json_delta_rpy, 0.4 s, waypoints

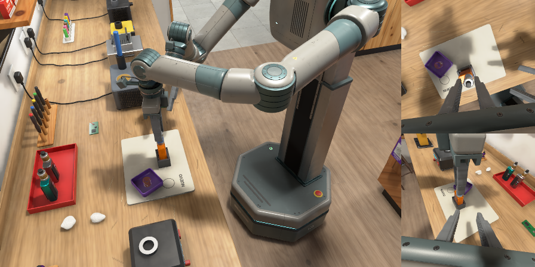R 650 -28 155, 55 43 -71, 62 -79 0, 44. L 714 73 138, 0 0 -100, -50 -86 0, 33. Base. Camera 967 819 881, -34 -63 -70, -86 51 -4

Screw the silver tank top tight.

{"right": {"rotation": {"roll": 0.0, "pitch": -0.1, "yaw": 0.0}}, "left": {"position": {"x": -0.1, "y": -0.4, "z": -0.1}, "rotation": {"roll": 0.0, "pitch": 0.1, "yaw": 54.1}}, "base": {"forward": 0.1, "left": 0.1, "turn_left": 0.0}}
